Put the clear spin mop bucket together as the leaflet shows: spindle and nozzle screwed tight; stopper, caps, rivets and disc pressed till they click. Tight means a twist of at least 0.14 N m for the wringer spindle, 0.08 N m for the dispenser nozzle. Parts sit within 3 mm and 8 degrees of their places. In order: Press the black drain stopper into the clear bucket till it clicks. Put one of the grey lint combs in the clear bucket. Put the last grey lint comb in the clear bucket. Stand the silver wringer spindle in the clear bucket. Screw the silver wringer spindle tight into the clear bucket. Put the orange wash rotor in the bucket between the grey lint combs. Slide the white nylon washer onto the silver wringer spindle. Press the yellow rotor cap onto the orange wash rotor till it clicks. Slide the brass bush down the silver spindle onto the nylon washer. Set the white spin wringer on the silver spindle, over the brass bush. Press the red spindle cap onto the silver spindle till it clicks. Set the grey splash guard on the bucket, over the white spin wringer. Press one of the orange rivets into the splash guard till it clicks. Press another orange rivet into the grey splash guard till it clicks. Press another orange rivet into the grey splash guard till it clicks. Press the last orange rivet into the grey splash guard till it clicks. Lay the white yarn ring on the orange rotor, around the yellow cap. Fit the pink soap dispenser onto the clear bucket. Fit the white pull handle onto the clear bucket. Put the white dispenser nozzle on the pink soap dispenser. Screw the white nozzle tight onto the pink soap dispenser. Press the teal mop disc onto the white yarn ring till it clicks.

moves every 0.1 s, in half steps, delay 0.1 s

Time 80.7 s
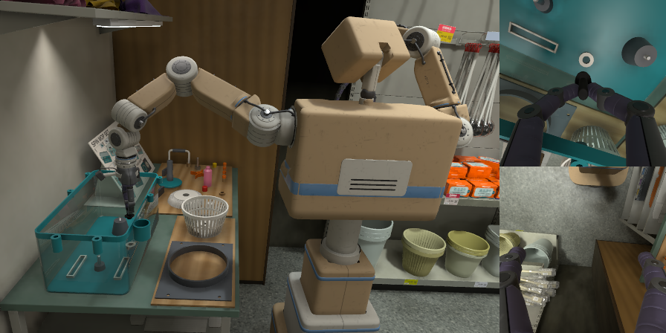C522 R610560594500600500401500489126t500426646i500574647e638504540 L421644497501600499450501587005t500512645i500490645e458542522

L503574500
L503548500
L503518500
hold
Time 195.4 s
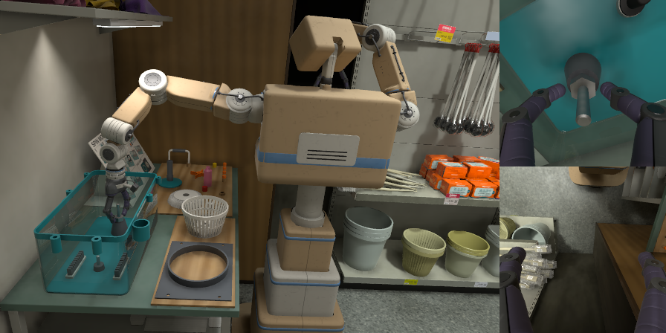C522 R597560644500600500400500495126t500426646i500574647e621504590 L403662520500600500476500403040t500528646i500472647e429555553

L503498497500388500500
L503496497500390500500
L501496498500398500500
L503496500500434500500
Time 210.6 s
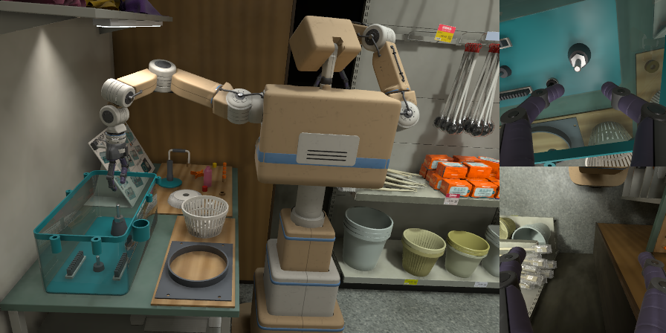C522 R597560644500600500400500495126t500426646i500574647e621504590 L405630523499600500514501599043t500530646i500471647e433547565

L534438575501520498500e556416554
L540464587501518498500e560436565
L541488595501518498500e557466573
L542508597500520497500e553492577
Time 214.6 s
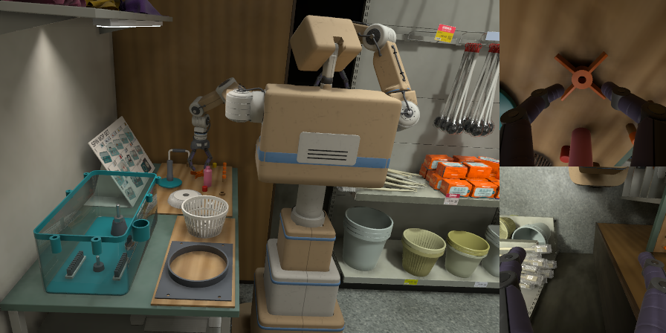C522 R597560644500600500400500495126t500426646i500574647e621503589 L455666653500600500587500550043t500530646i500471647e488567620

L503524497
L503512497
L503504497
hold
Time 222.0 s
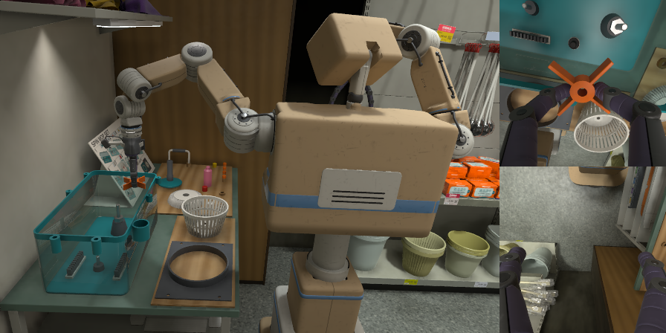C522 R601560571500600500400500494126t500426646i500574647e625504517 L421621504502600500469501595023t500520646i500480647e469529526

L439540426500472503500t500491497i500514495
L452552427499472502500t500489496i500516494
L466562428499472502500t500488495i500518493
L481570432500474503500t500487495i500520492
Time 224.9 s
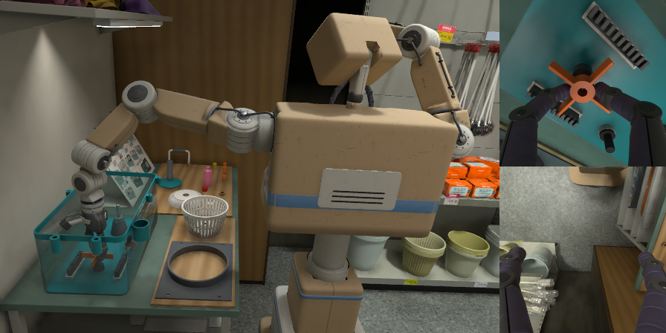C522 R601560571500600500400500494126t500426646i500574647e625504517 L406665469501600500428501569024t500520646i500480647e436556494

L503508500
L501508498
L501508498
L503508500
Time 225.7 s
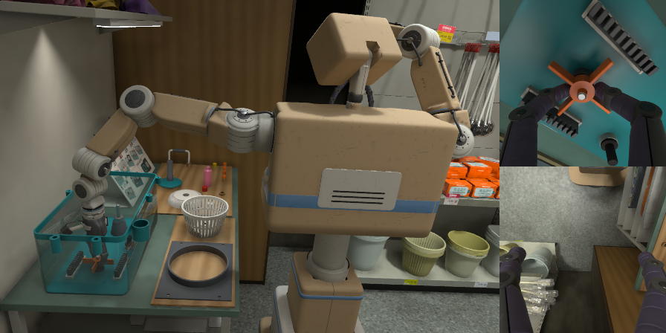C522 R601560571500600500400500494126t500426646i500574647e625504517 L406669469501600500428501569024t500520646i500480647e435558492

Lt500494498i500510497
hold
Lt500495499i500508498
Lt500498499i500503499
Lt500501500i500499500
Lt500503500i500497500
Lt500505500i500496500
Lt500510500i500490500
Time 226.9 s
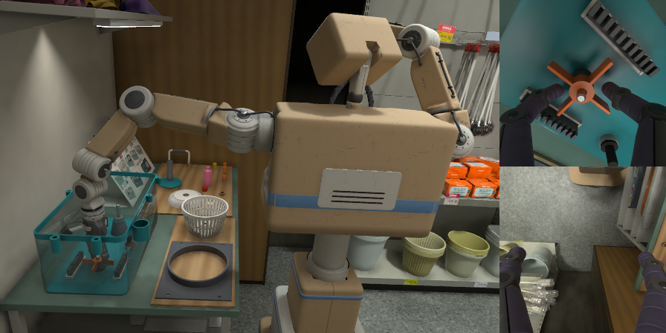C522 R601560571500600500400500494126t500426646i500574647e625504517 L406670469501600500428501569045t500531646i500469647e435558492

L503494500
L503470500
L504440501
L512420520500506500500
L523414542501514498500
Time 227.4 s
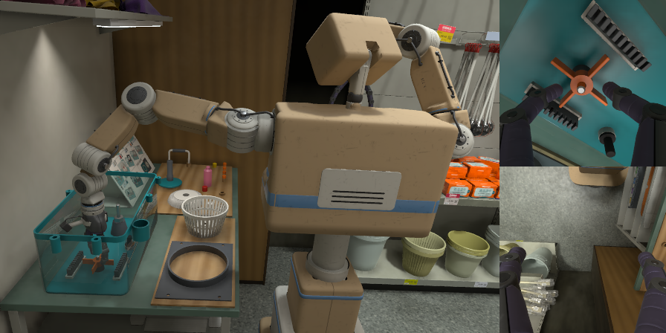C522 R601560571500600500400500494126t500426646i500574647e625504517 L406664469501600500428500569046t500531646i500469647e437555495

L529412560503518497500
L532418568504518495500e544444554
L536422576504518495500e551440552
L537426577503518497500
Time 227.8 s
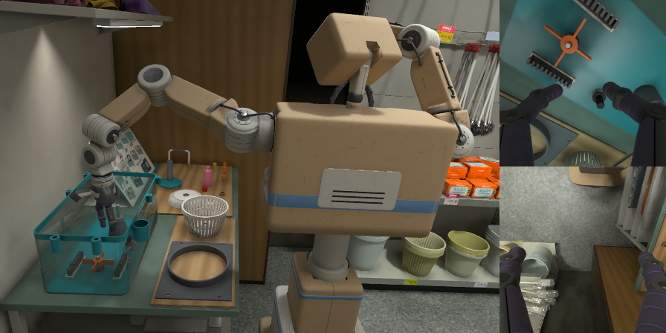C522 R601560571500600500400500495126t500426646i500574647e625504517 L411647481501600501436500577046t500531646i500469647e444544508

L540428577501518496500
L540432577502518494500
L545436578502516494500
L549440579501518496500
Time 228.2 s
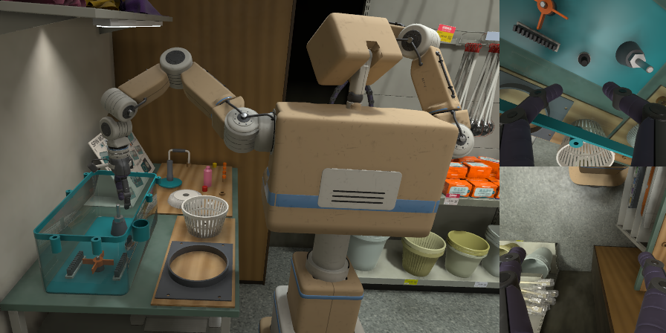C522 R601560571500600500400500494126t500426646i500574647e625504517 L418632498504600502447500585046t500531646i500469647e457532518

L556446580503518497500
L562452582503518497500
L566460580501518496500
L572466580502518494500
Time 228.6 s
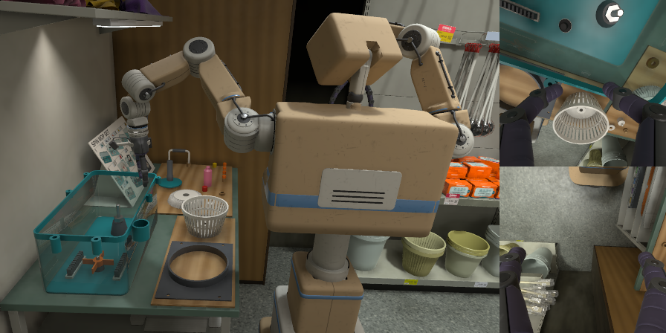C522 R601560571500600500400500494126t500426646i500574647e625504517 L428622513506600503457500590046t500531646i500469647e473525526

L573472578502518494500e567480513
L577476576501518496500
L581482574503518497500
L585488573503518497500
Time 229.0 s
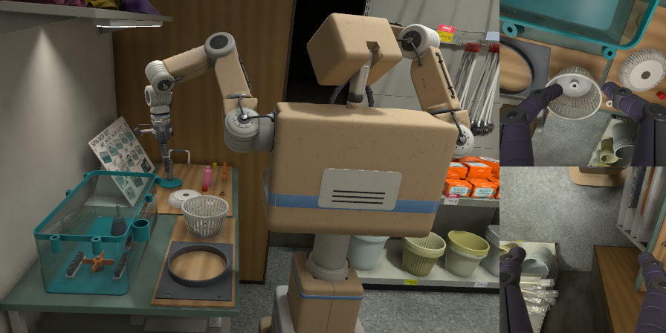C522 R601560571500600500400500495126t500426646i500574647e625504516 L444615533509600502470501596046t500531646i500469647e488521530

L585496570501516496500
L585500570501516496500
L583510569501518496500
L583522569503518497500
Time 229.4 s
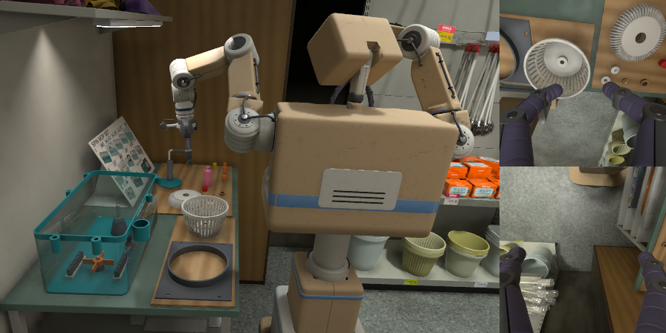C522 R601560571500600500400500494126t500426646i500574647e625504516 L462615549511599501483501598046t500531646i500469647e502521533

L579536562504518495500
L575550557502518494500e519534521
L565568551501518496500
L549582541503516497500
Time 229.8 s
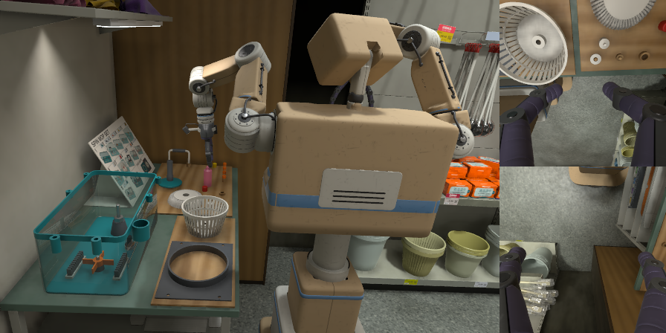C522 R601560571500600500400500494126t500426646i500574647e625504516 L477621562514599500495501600046t500531646i500469647e510527537

L538596529503518497500
L526600519503518497500
L517604511503516497500
L506604505503516497500e485594524
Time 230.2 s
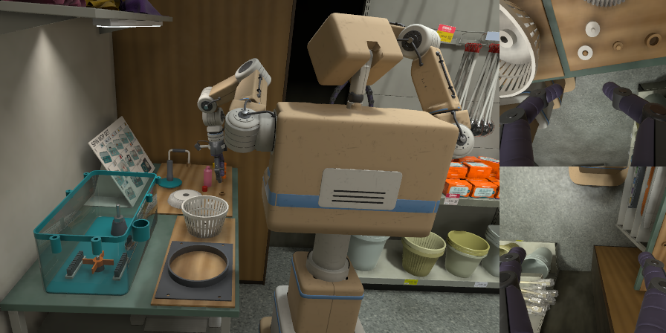C522 R601560571500600500400500494126t500426646i500574647e625504516 L487642570517599497510501600046t500531646i500469647e510541543

L500592500501514498500e490594518
L498576496501510498500e490580512
L500546497
L500514497
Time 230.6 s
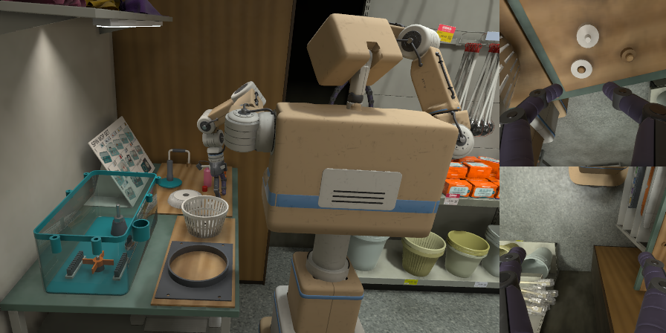C522 R601560571500600500400500494126t500426646i500574647e625504516 L488661571518598495519501598046t500531646i500469647e508560547

hold
L500496497502500501500
hold
L503508497
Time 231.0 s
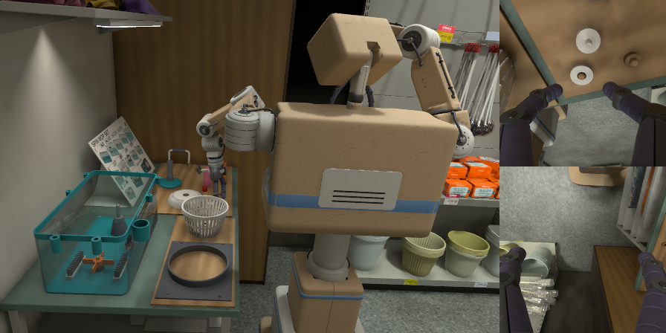C522 R601560571500600500400500494126t500426646i500574647e625504516 L488665571519598496520500598046t500531646i500469647e508561547

L505522494502502501500
L505530494
L503528497
L501522498
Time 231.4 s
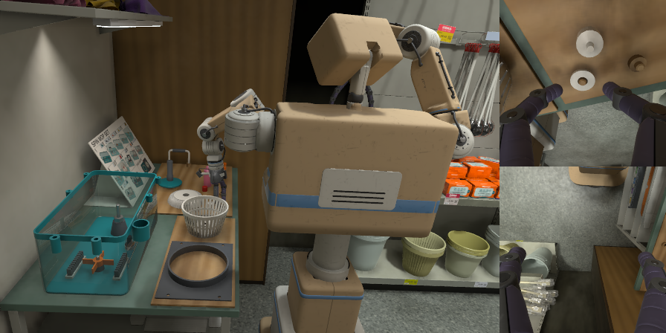C522 R601560571500600500400500494126t500426646i500574647e625504516 L488669571518598496521500598046t500531646i500469647e508565547

L501514496
L500504497
hold
L501498498
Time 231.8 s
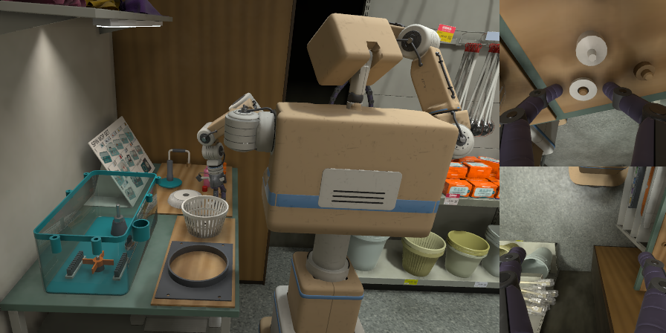C522 R601560571500600500400500494126t500426646i500574647e625504516 L488673571518598496521500598046t500531646i500469647e507567547

Li500501500
Lt500497500i500504500
Lt500496500i500505500
Lt500496500
Lt500496500i500505500
Lt500496501i500505500
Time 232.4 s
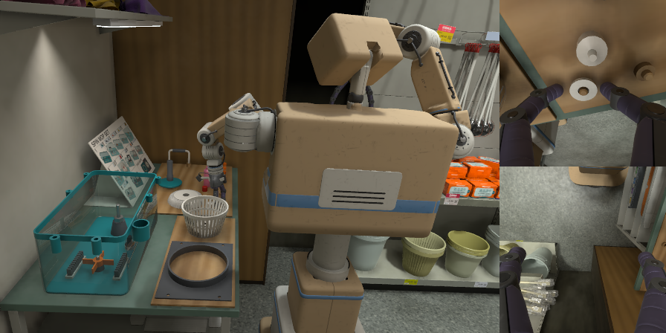C522 R601560571500600500400500494126t500426646i500574647e625504516 L488673571518598496521500598041t500528646i500470647e507568547

Lt500496501i500505500
Lt500495500i500506500
Lt500494500
Lt500494500i500506500
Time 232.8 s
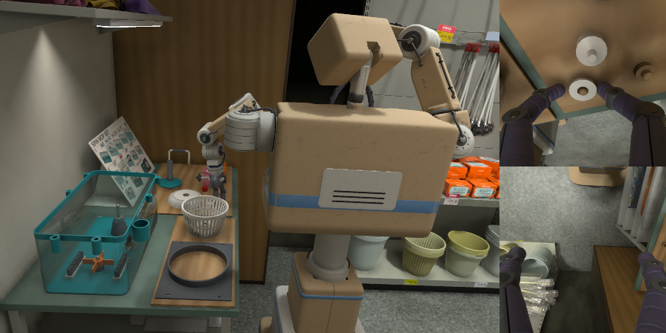C522 R601560571500600500400500494126t500426646i500574647e625504516 L488673571518598496521500598034t500523647i500473647e507567547

Lt500499500
Li500507499
Li500507499
hold
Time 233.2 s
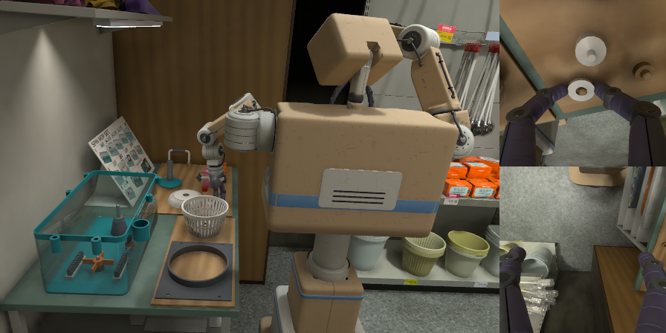C522 R601560571500600500400500494126t500426646i500574647e625504516 L488673571518598496521500598028t500521647i500477647e507567547

Lt500497499i500503499
Lt500493498i500508498
Lt500489497i500513496
L503496497t500490496i500514495
L501474496500498500500t500490496i500515495
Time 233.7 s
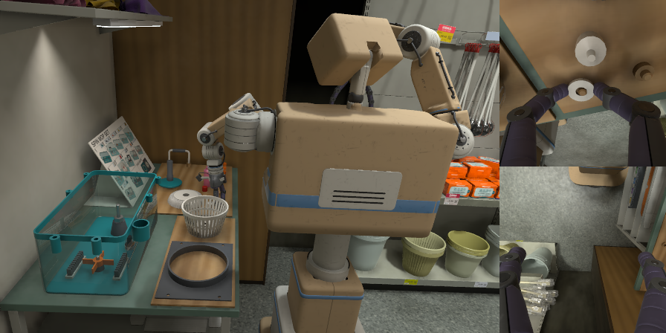C522 R601560571500600500400500494126t500426646i500574647e625504516 L488673571518598496521500598025t500519646i500478647e507567547

L499444494
L488420490500492500500t500493498i500509498
L471408484500484500500t500494499i500508498
L452412476500478500500t500493498i500510497
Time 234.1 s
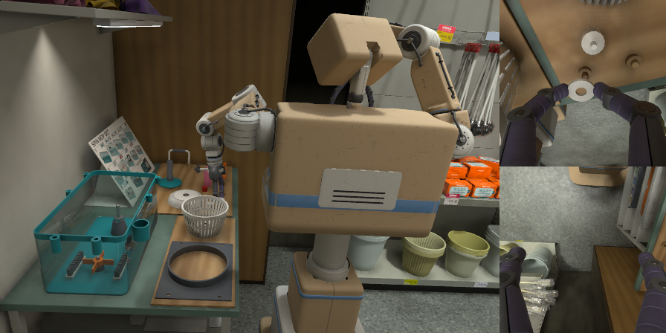C522 R601560571500600500400500494126t500426646i500574647e625504516 L487663570518598497518500598025t500519646i500478647e509560547

L434420469500476500500t500492497i500512496
L424430466498478499500t500491497i500513496
L421438464498478499500i500514495
L418440461498478499500t500491497e433462484
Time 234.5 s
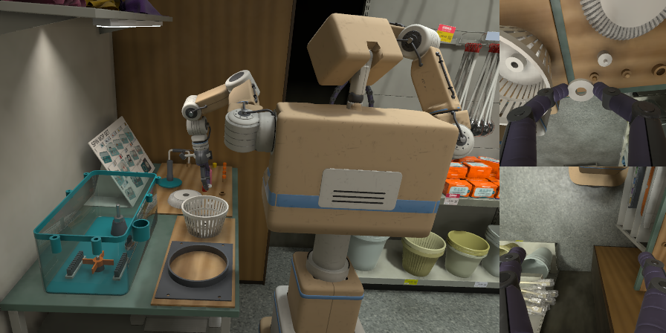C522 R601560571500600500400500494126t500426646i500574647e625504516 L472645564518598501500499600025t500519646i500478647e503549545

L418440461500478500500e429454476
L420440462500478500500t500492497i500512496e429448467
L420442462499478502500t500495498i500508498e430456466
L421442464497478500500i500507499
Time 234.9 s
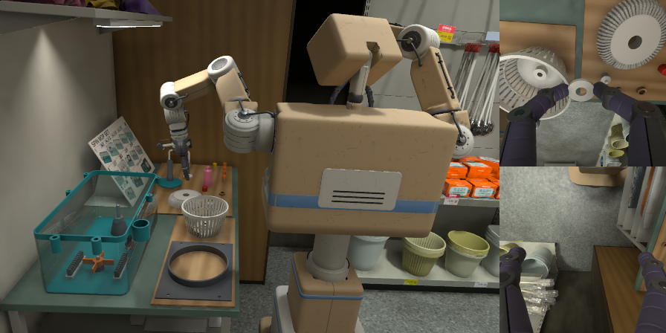C522 R601560571500600500400500494126t500426646i500574647e625504516 L454633556519598504483499599025t500519646i500478647e489539540

L417440463499478502500
L418442458500478500500i500508498e429462444
L419446454500478500500t500495499e429466439
L418452448500476500500e430478440
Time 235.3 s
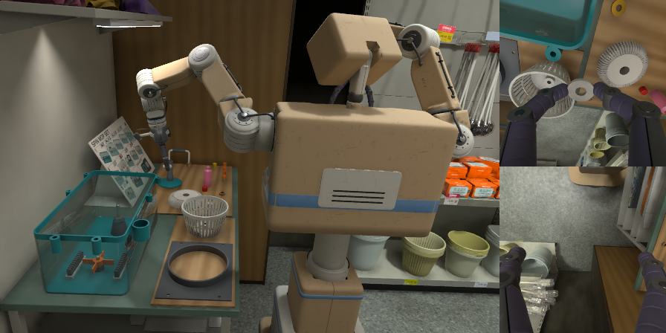C522 R601560571500600500400500494126t500426646i500574647e625504517 L436621548518598507467500594026t500519646i500477647e475531531

L419460444499476502500t500494498i500510497e436490442
L423472437499478502500t500493498i500511497
L426482429500478500500t500492497i500512496
L429500426500478500500t500493498i500511497
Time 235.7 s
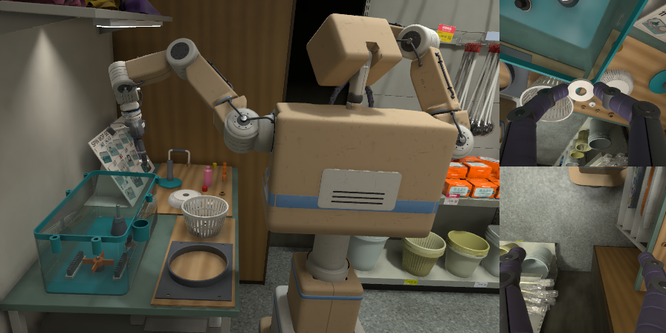C522 R601560571500600500400500494126t500426646i500574647e625504516 L421615537517598509453500588025t500519646i500477647e461527518

L434520425499478502500t500494498i500509497
L446548437500478503500t500495499i500508498
L463572454502478501500t500496499i500507498
L477588471500478500500t500494498i500509497
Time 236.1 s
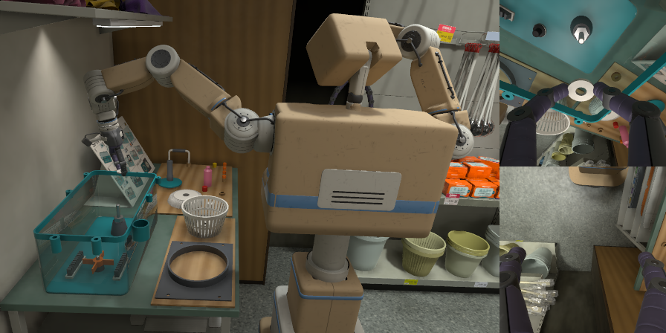C522 R601560571500600500400500494126t500426646i500574647e625504516 L406622522515598512438500579025t500519646i500478647e450532507

L491596485499478502500i500510497
L499584494500482503500t500492497i500511496
L503568497500488503500t500491497i500512496
L503540497i500514496
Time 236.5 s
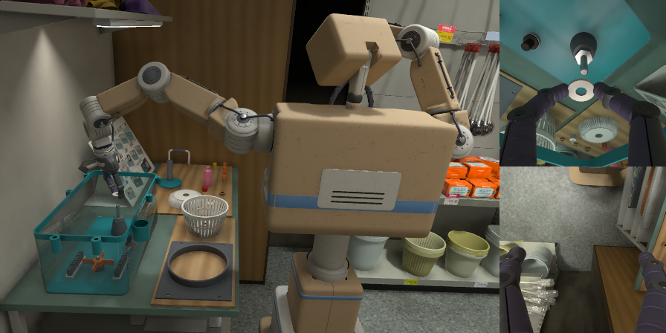C522 R601560571500600500400500494126t500426646i500574647e625504517 L403641519513598513428501569025t500519646i500478647e444543506

L503514497502498501500t500490497
L504498498502498501500t500492497i500512496
L504496498t500495498i500508497
Lt500496499i500507498
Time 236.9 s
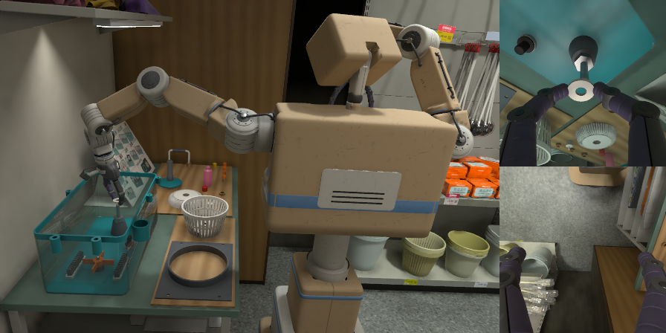C522 R601560571500600500400500494126t500426646i500574647e625504517 L403645519513598514426500567025t500519646i500478647e443546507

L500500500
L499504502499500502500
L499506502
L500504503499500502500
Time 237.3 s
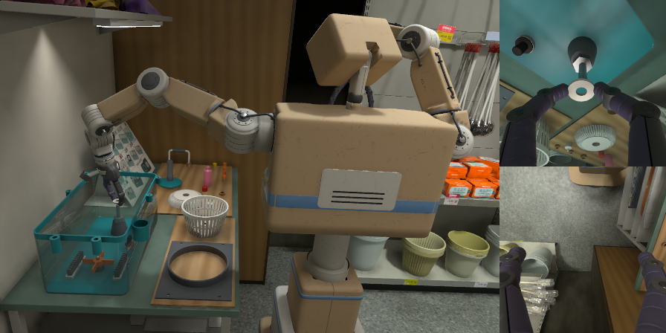C522 R601560571500600500400500494126t500426646i500574647e625504517 L403646519512598513426500567026t500520647i500478647e443547507

L502506501
L503508500
L503508497
L503508497
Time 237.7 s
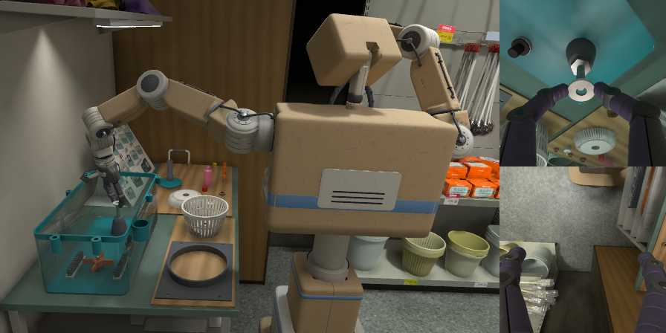C522 R601560571500600500400500494126t500426646i500574647e625504517 L403648520512598513426500567026t500520647i500478647e443549507

L503508497
L503508497
L504508498
L504506498
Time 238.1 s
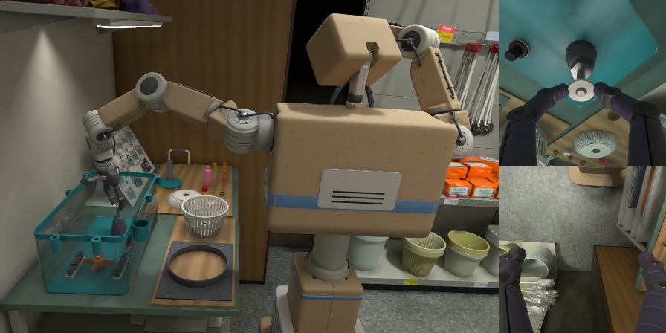C522 R601560571500600500400500494126t500426646i500574647e625504517 L403651520512598513426500567026t500520647i500478647e442551507

L503506497
L501508498
L503508500
L504508498
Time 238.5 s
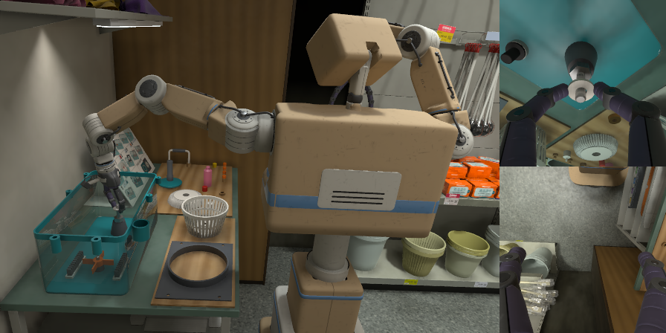C522 R601560571500600500400500494126t500426646i500574647e625504517 L403653520512598513426500567026t500520646i500477647e442552507

L503508497
L503508497
L503508497
L503508497
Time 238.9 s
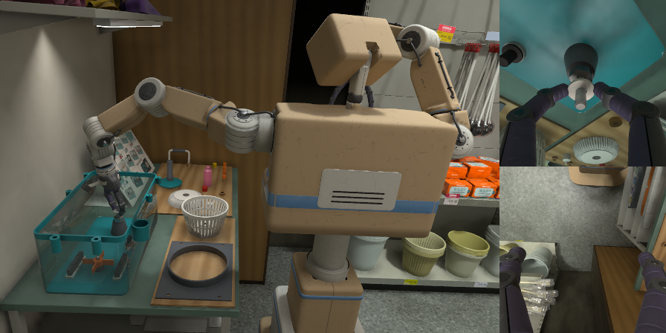C522 R601560571500600500400500494126t500426646i500574647e625504517 L403656520512598513426500567026t500520647i500477647e442554507

L503506500
L503506500
L503508497
L503508497
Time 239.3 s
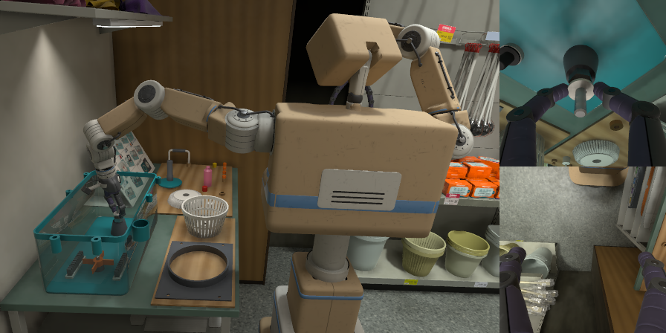C522 R601560571500600500400500494126t500426646i500574647e625504517 L403658520512598513426500567026t500520647i500477647e441556507

L503508500
L504506498
hold
hold
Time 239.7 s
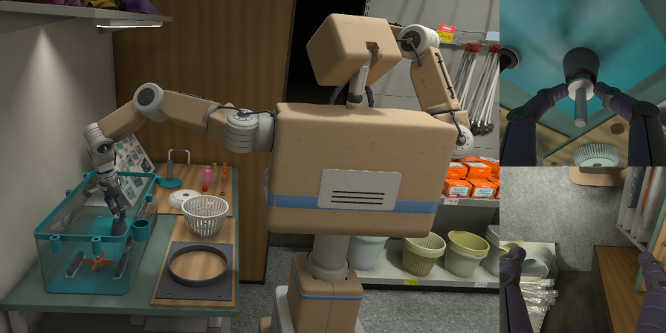C522 R601560571500600500400500494126t500426646i500574647e625504517 L403661520512598513426500567026t500520647i500477647e441558506

L501496498
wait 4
L503496500
hold
hold
Li500506499
L504496498t500498499i500502499
Lt500501500i500499500
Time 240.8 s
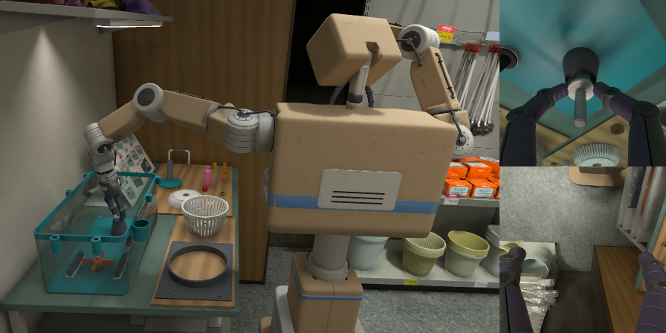C522 R601560571500600500400500494126t500426646i500574647e625504517 L403661520512598513426500567026t500519646i500477647e441558506

Lt500503500i500497500
Lt500505500i500496500
Lt500510500i500493500
Lt500508500i500497500
